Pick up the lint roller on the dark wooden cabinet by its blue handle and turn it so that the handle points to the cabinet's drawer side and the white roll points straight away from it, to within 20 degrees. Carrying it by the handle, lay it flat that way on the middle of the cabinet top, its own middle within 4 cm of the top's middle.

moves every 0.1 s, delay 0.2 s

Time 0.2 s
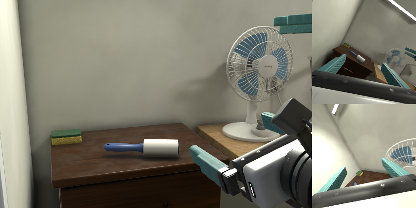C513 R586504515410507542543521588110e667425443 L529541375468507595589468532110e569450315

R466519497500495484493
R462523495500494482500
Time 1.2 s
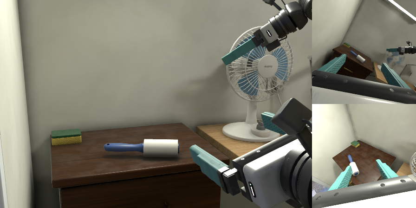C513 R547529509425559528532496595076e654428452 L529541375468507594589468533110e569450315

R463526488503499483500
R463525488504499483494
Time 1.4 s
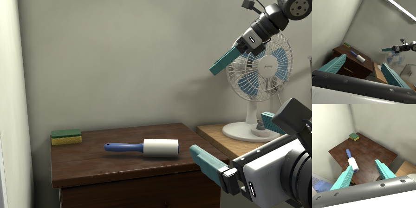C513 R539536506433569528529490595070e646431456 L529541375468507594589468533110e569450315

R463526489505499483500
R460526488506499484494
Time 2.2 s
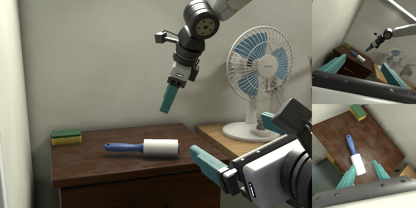C513 R503560495472587541515462591052e600452451 L529541375468507594589468533110e569450315

R467528493509500488500
R473525496508500490500
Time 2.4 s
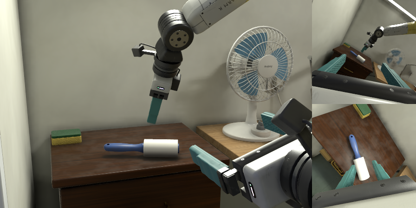C513 R497564492479587545511456589052e588463447 L529541375468507594589468533110e569450315

R481521498507500492500
R489513500505500495500
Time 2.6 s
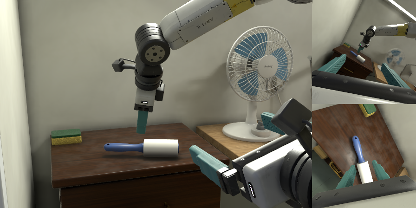C513 R488572490489584552505448585052e578477443 L529541375468507594589468533110e569450315

R496505501
hold
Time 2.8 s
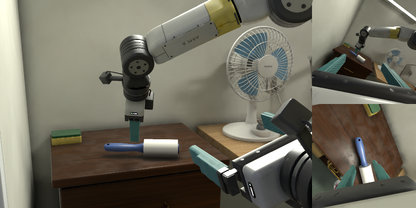C513 R484577489494582556502444583052e572489440 L529541375468507594589468533110e569450315

hold
hold
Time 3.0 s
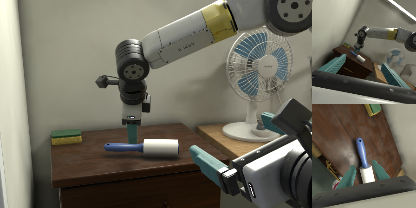C513 R483578489495582557502443582052e570494439 L529541375468507595589468532110e570450315

hold
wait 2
R503498501
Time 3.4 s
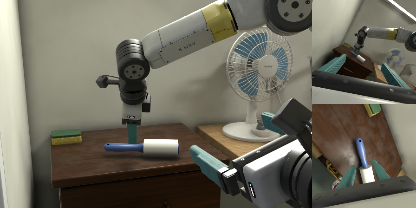C513 R483577490494582557502443582052e570494439 L529541375468507595589468532110e569450315

hold
hold
hold
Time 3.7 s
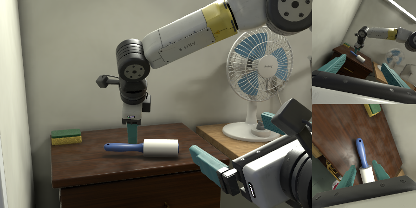C513 R483577490494582557502443582052e570493439 L529541375468507595589468532110e569450315

R502507504500500500486
R502515509
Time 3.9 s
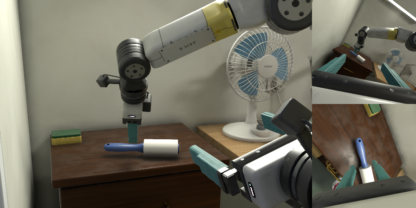C513 R483577490494582557502443582052e570493439 L529541375468507595589468532110e569450315

R502522514
R501524515
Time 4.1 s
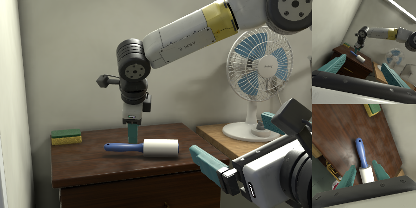C513 R483577490494582557502443582052e570494440 L529541375468507595589468532110e569450315

R501523515
R501518513
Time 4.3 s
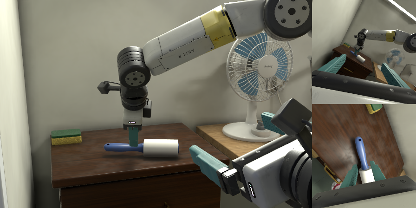C513 R483583493495582557502443582038e570498441 L529541375468507595589468532110e569450315

R501513510
R501510507
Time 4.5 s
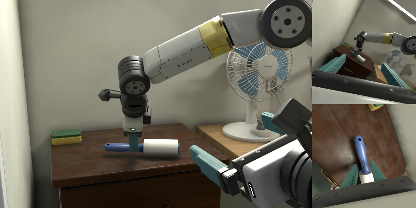C513 R483589497495582557502443582038e569503443 L529541375468507595589468532110e569450315

R501504504
R502501501
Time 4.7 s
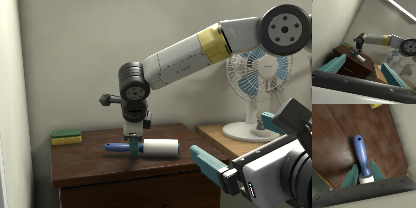C513 R483592499495582557502443582038e569506444 L529541375468507595589468532110e569450315

hold
R502499500500499500462
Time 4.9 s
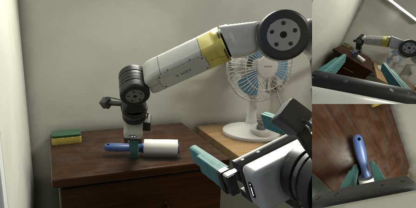C513 R483593500495582557502443582038e568508445 L529541375468507595589468532110e569450315

hold
hold
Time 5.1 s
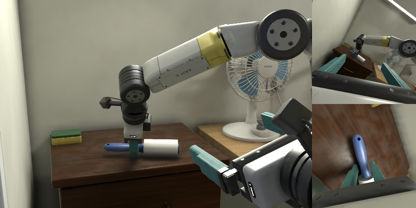C513 R483593500494582557502443582038e568508445 L529541375468507595589468532110e569450315

hold
hold
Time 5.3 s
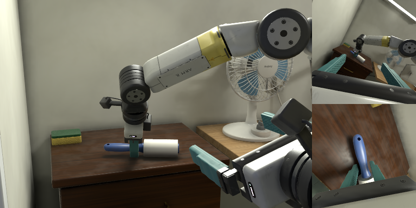C513 R483593500494582557501443582038e569507445 L529541375468507595589468532110e569450315

hold
R501496500
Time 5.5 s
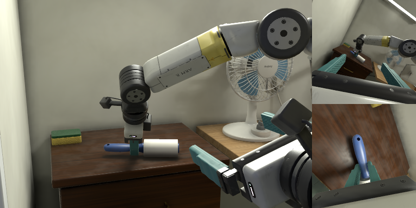C513 R483593500494582557501443582024e569507445 L529541375468507595589468532110e569450315

R501490500
R501482501500498500500
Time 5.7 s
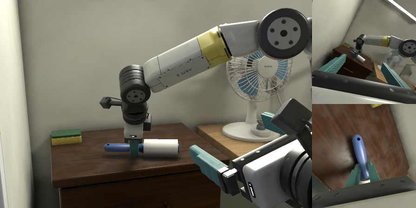C513 R483593500494582557501443582024e569507445 L529541375468507595589468532110e569450315

R502476502500494500500
R502476504500491500500
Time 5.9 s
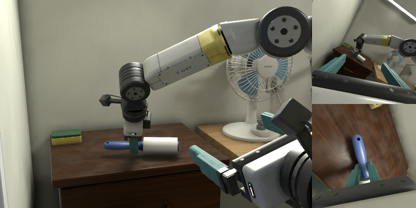C513 R483591500494582557501443582024e569506445 L529541375468507595589468532110e569450315

R501482504500490500500e507477503
R501490503500492500500
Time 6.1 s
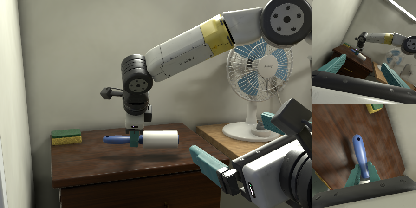C513 R482585500490582557496443582024e570501446 L529541375468507595589468532110e569450315

R501495501
hold
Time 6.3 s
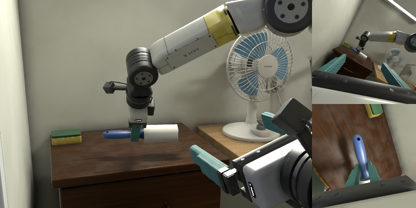C513 R482583501486582556490443581024e572494446 L529541375468507595589468532110e569450315

hold
hold
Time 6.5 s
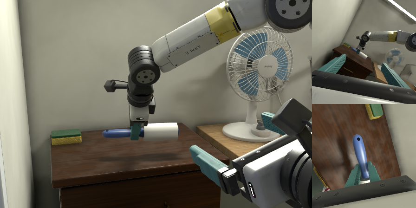C513 R482582501485582556489443581024e573492447 L529541375468507595589468532110e569450315

R501499501500495500500
R501498502500490500500
R501498503500485500500
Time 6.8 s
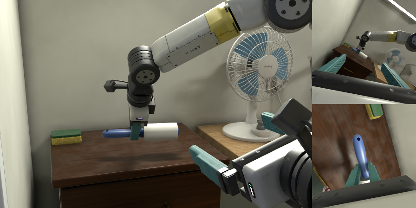C513 R482582501485582556489443581024e572492447 L529541375468507595589468532110e569450315

R500498504500482500500
R500497504500481500500
